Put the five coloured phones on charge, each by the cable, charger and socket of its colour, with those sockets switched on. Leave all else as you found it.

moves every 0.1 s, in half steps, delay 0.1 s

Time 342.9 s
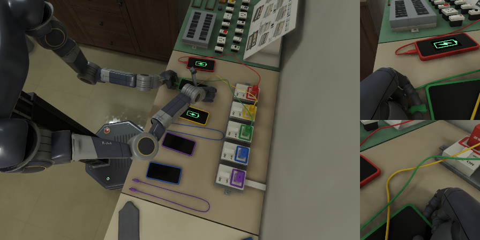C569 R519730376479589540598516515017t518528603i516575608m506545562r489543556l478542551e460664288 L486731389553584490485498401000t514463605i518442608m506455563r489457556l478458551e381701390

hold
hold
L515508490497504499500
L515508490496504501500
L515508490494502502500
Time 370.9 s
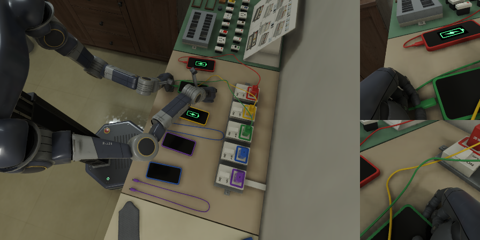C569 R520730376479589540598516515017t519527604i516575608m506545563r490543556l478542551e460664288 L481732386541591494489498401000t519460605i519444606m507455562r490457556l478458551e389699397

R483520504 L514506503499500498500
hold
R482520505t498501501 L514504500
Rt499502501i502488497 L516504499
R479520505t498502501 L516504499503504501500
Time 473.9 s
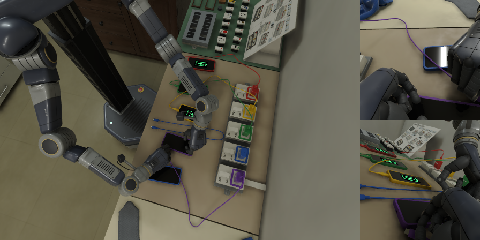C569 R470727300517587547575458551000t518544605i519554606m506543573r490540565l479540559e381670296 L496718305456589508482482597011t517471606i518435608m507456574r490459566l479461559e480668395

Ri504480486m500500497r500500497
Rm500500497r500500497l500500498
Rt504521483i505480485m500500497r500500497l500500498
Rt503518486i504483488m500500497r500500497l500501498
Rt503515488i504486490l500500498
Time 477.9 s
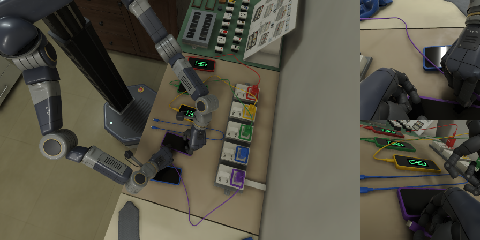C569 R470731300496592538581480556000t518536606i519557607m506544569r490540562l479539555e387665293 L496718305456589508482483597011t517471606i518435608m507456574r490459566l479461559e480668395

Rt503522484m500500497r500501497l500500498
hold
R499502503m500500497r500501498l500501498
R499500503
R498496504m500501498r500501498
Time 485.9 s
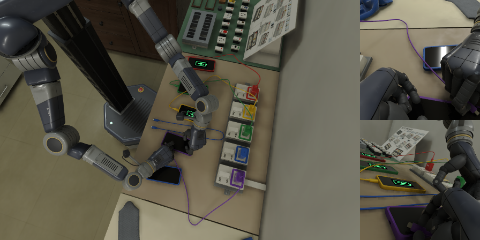C569 R476728305523582552578452541001t518535606i519558608m507545563r490542557l478541551e382674299 L496718305456589508482482597011t517471606i518435608m507456574r490459566l479461559e480668395

R496486505t502517489i504482487m500501499r499501499l500501499
R496484505t501513492i503485490m500501498r499501498
R497484507t500508495i502489494l500501499
R499488506i502490494m500500499r500501499
R499492503r500501500
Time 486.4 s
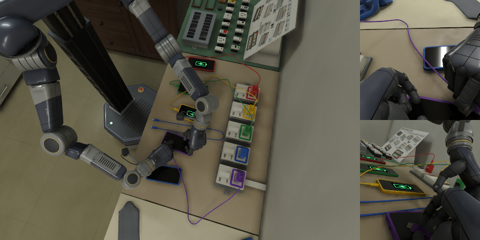C569 R475725306523582552578453541002t518535606i518558608m507546562r490543555l478542550e380674299 L496718305456589508482482597011t517471606i518435608m507456574r490459566l479461559e480668395

hold
hold
hold
hold
Re505514511
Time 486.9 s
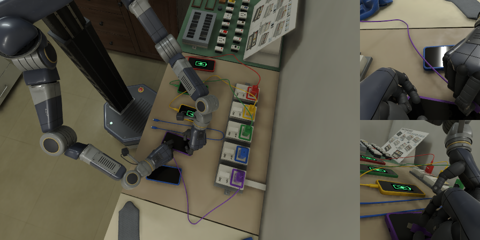C569 R475724306523582552578453541002t518535605i519558608m507546562r490543555l478542550e380674299 L496718305456589508482482597011t517471606i518435608m507456574r490459566l479461559e480668395

Re509526523
Re511528526
Re513524525
Re514524527
Re517522527
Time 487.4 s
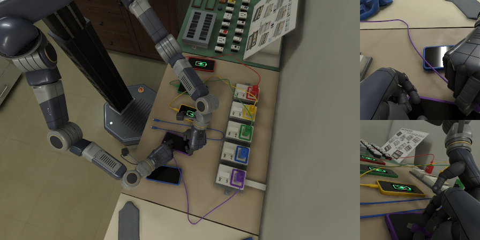C569 R475724306523582552578452541002t518535605i519558608m507546562r490543555l478542550e381680304 L496718305456589508482482597011t517471606i518435608m507456574r490459566l479461559e480668395

Re518520526
Re519518524
Re519516524
Re522514524
R498496504498502501500e516512523 L499494503t500507501i499493500
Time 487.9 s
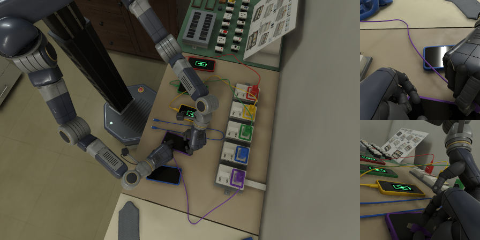C569 R475724306523582552578452541002t518535605i519558608m507546562r490543555l478542550e386686313 L496718305456589508482482597011t517471606i518435608m507456574r490459566l479461559e480668395

R498496504499510503500 L499484503
R496492505498520504500 L498476504500502500500t499506500
R491486508497534507500 L496480505
R489482512497548509500 L496492505500502500500
R490478514497556509500t501509495m500499501r500500501l500499501 L497518507500504500500
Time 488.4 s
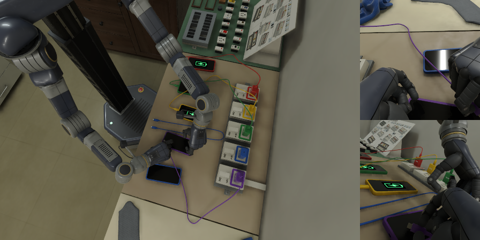C569 R474723306529584545587457525002t518535605i519558608m507546562r490543555l478542550e381692322 L496714305456589509483482597021t516478607i517428608m507456574r490459566l479461559e481668395

R490476514497558509500t501512494i502487492 L498534504
R491480516498560511500t502514492i503485490 L499534503
R490484517501560512500t502517490i502483488 L499522503
R486490519502560510500t502519488i500482486 L498510504
R482494520504560512500t504521486i503480484
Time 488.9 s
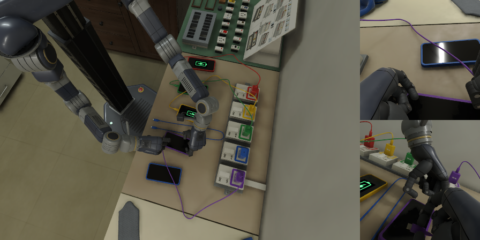C569 R472718309540588524590467472001t517535605i520557608m507545562r490543556l477541551e374700351 L496721305456589509485482597021t516478607i517428608m507456574r490459566l479461559e480667394

R480496521504560512500
R482500520505560511500
R482502520507560510500e495486569
R484502519507560510500e504484563
R485504517508562509500
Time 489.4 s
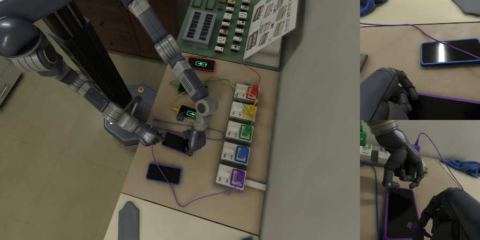C569 R467718314539592504558479422001t519535606i519557608m507545562r490543556l477541551e372697379 L496721306456589509485482597021t516478607i517428608m507456574r490459566l479461559e480668395

R486508515509562506500e531478562
R488514511509560506500e549470571
R491518508511560505500t502521486i504480485
R493520507509562503500t502519488i504482487r500500499
R493520507511560502500t501514491i503486491m500501499r500501499l501501499
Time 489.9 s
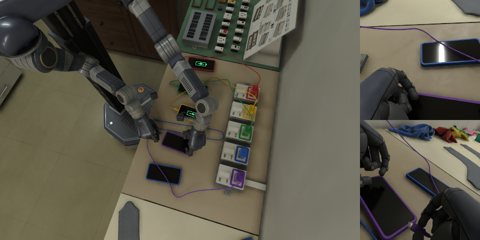C569 R464722317534594492505490401001t519535606i519557608m507545562r490543556l477541551e385688398 L496721306456589509485482597021t516478607i517428608m507456574r490459566l479461559e480668395

R492520506510558500500t501510494i502490494
R492522506509552499500t500509495i502491495
R493522505507538500500
R495520503506524501500m500500501r500499500l500500501
R497514502503512501500
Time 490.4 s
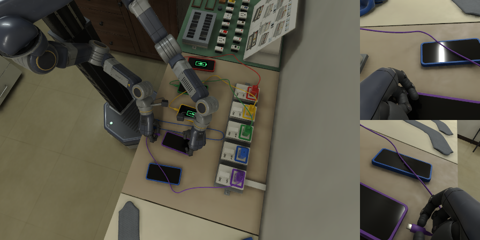C569 R463727318530594487466498406002t518535606i520557608m507546562r490544555l478542550e397681403 L496721306456589509485482597021t516478607i517428608m507456574r490459566l479461559e480668395

R497508499
R497504499
hold
hold
hold
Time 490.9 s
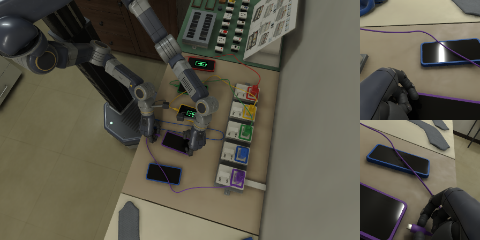C569 R463729318529595486463498407002t518535606i519557608m507546562r490543556l478542551e398681403 L496721306456589509485482597021t516478607i517428608m507456574r490459566l479461559e480668395

hold
hold
hold
R497500499 L497498499
L496498498
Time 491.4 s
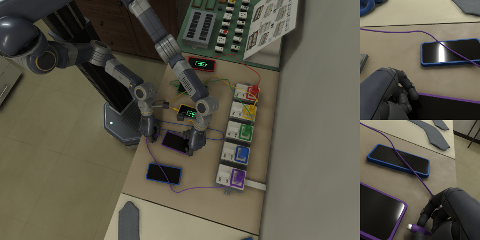C569 R463729318529595487463498407002t518535606i519557608m507546562r490543556l478542551e398681403 L496721306456589509485482597021t516478607i517428608m507456574r490459566l479461559e480668395

hold
hold
Rt503509495i501491494
hold
R503502501499506503500 L503500501498494501500
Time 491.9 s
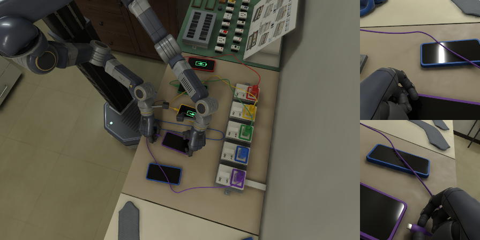C569 R463729318529595486463498407002t519535606i519557608m507546562r490543556l478542551e398681403 L496721305456589509485482597021t516478607i517428608m507456574r490459566l479461559e480667394

R506504498500512507500 L508504502497484499500
R506504498501514509500 L517508500499468498500
R509504499501514509500 L524510500500456500500
R504502499502510506500 L524512500500452500500
L522514500500452500500
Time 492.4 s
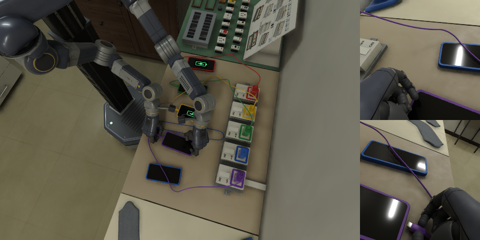C569 R465731317521597485453496412002t520534606i519557608m507546562r490543556l478542551e405679401 L500723304455589496459483590021t516478607i517428608m507456574r490459566l479461559e478673399

R498498501500502500500 L514518500500464500500
L506524501499478498500
L497524502499490498500
L493518505
L493514505
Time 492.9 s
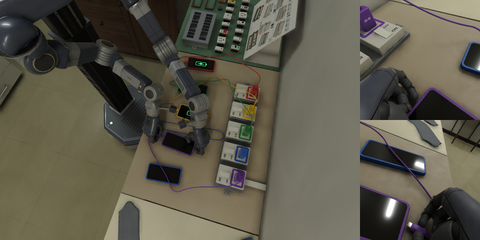C569 R465731317520597484452496412002t520534606i519557608m507546562r490543556l478542551e407678401 L503729304457589485439484577021t516478607i517428608m507456574r490459566l479461559e475679403

L495516506
L495518506t500500501
R499500498 L495520506
L495520506503500501500i500500499
Lt498502503
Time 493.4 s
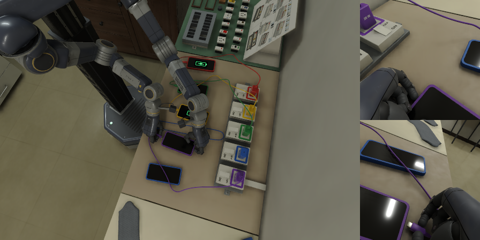C569 R464730317521597484452496412002t520534606i519557608m507546562r490543556l478542551e407678401 L503730305458589484439485577020t519477604i517428608m507456574r490459566l479461559e475679404

Lt497502504
Rt500509495 Lt496502504
hold
Lt495503504
hold
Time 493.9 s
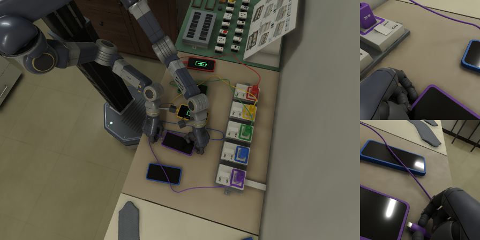C569 R465731317521597484452496412002t519534606i519557608m507546562r490543556l478542551e407678401 L503730305458589485438484577020t518477605i517428607m507456574r490459566l479461559e475679403

Lt495503505
Lt495503505
Lt494503505
R499500498499498498500
R497502499501492497500
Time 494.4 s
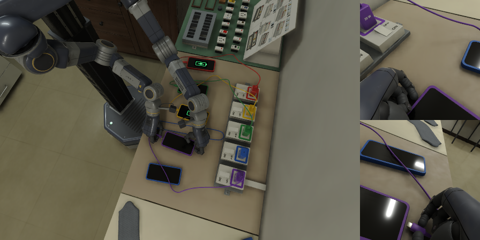C569 R464731317521596484453496412002t519534606i519557608m507546562r490543556l478542551e406678401 L503730304458589484438484577021t517478606i517428607m507456574r490459566l479461559e475679403

R497502499501484494500
R496502498499478491500
R498502497499476491500 Lt494503504
R502500496501484494500 Lt494504504
R502498496501492497500
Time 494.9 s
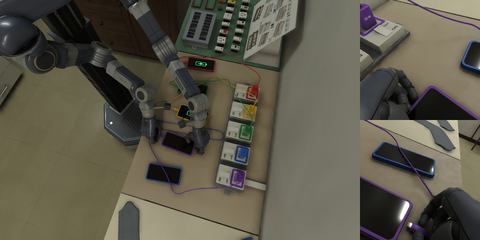C569 R464731317529595488468498405002t519534606i519557608m507546562r490543556l478542551e399681401 L503729304458589484438484577020t517478606i517428607m507456574r490459566l479461559e475679403

hold
R500500500
hold
hold
hold
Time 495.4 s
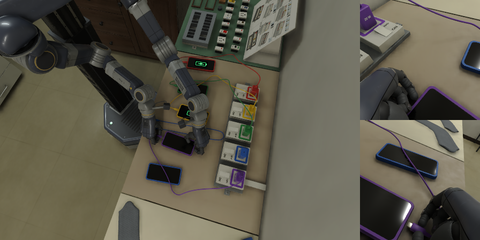C569 R465731317530595489470498405002t519534606i519557608m507546562r490543556l478542551e399682401 L503729304458589484438484577021t517478606i517428607m507456574r490459566l479461559e475679403

hold
hold
R500502500
hold
hold
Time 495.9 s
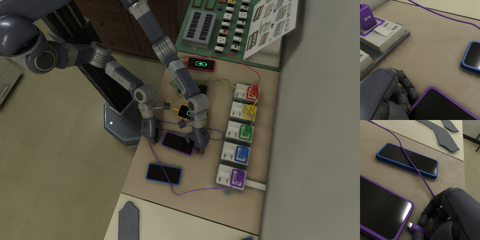C569 R465731317530595489470498405002t519534606i519557608m507546562r490543556l478542551e399682401 L503729304458589484438484577021t517478606i517428607m507456574r490459566l479461559e475679403

R501500497499500498500
hold
R502502499499498496500
hold
R502500499501500497500
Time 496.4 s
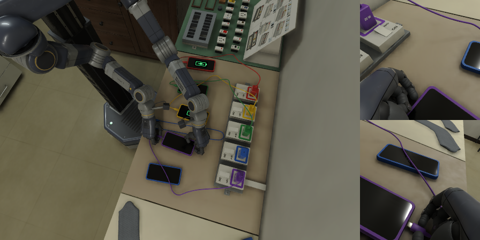C569 R465731317532594489471498404002t519534606i519557607m507546562r490543556l478542551e398682401 L503729304458589484438484577021t517478606i517428607m507456574r490459566l479461559e475679403

R504500499t499509495
R506500498499504498500 L491526508t495504503
R507498500499506498500t500510495i502490494
R507498500500506500500t501512493i503487492m500499500
R507500500500504500500t502515491i503485490 L491526508
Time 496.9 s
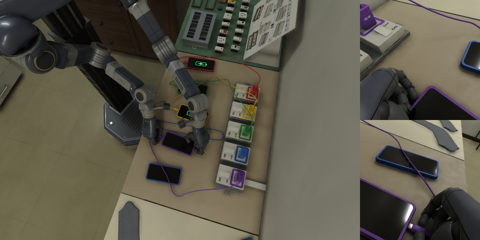C569 R466731316533594487467499405002t518535605i519558608m507546562r490543556l478542551e398682401 L503730304458589484438484577021t516478606i517428607m507456574r490459566l479461559e475679403

R506500501500502500500t503517490i504483489
Rt503519488i504481486
Rt503521486i505479484
Lt495505503
Rt504523485i505477483
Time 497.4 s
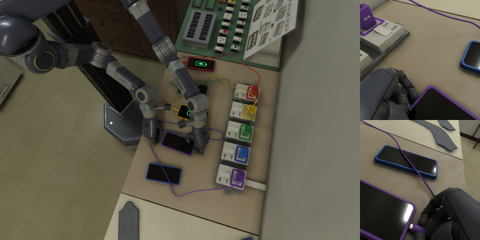C569 R466731316532594487466499406001t517535605i519558608m507545563r490543556l478542551e400682401 L503730304458589484438484577021t516478605i517428607m507456574r490459566l479461559e475679403

hold
R506500501500500500500 Lt499501501i500502499
R507500503500506500500 Lt500496500i501506498m500500497r500500497l500500498
R509500503502514499500 Lt501492499i502510497l501500497
R511500502501516497500 Li501509497m500500497r500500497
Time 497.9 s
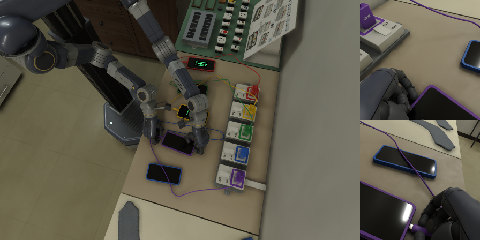C569 R467731317532594485461499408001t517535606i518558608m507545563r490543556l478542551e402681401 L503730305458589484438484577019t518476604i517428607m507456572r490459564l479461558e475679403

R513500501498514497500 L488522508t499494500i501509498m500500497r500500497l501499497
R513498501499510498500 Lt499498502i501506499m500500497r500500497
R514498503503508501500 L484522509t498501502i500505499m500500497l500500498
R510498500504506502500 Lt498503503i500503500m500500497r500500497l500500498
R507498500504502502500 L482524510t498504503m500500497
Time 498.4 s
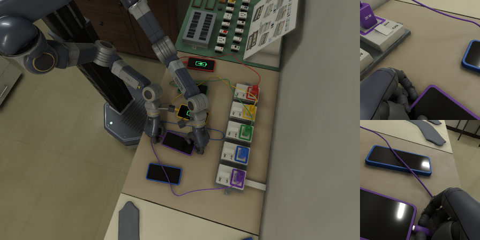C569 R468731317530594483452499412001t516536606i518558609m507545563r490543556l478542551e405679400 L503730305458589484438485577015t519472603i517429607m507456568r490459560l479460554e475680404

R507498500500500500500t506523485i506476482 Lt498505503i500502500r500499499l500499499
R506498501496498498500 L481524508i500502500m500500501l500499501
Li500502500m500500502r500499502l500500502
Lt498505503m500500503
Lm500500503r500500502l500501502
